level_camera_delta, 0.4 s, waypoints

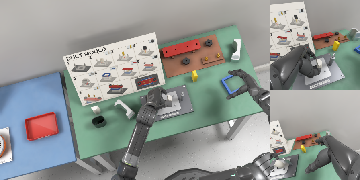R 271 1462 537, -73 67 13, 18 0 98, 96, tips 15 -12 123, 21 106 124, 4 106 125, -13 107 122, -28 104 102. L -4 1552 515, 50 85 13, 26 0 -97, 25, tips 15 -18 125, 16 -73 126, 6 -44 64, -10 -42 58, -22 -41 52. Base. Camera 1641, -9 94 34, 100 10 0

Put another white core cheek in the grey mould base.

R500500499501500501500t500500500 L488465497501501500502t500501500i500496500m500501509r500501505l501502505
